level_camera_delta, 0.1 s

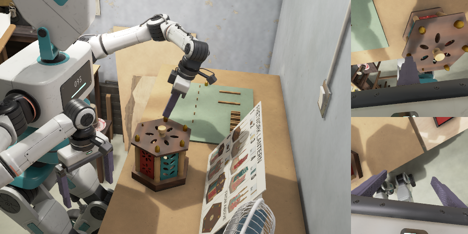R -212 800 795, 0 100 0, -71 0 -70, 128. L 0 755 1131, -33 94 4, -13 0 -99, 0. Base. Camera 948, 2 56 83, 100 -4 0

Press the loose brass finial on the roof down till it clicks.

R501500500500500500500 L500514501501500500500 B500500500
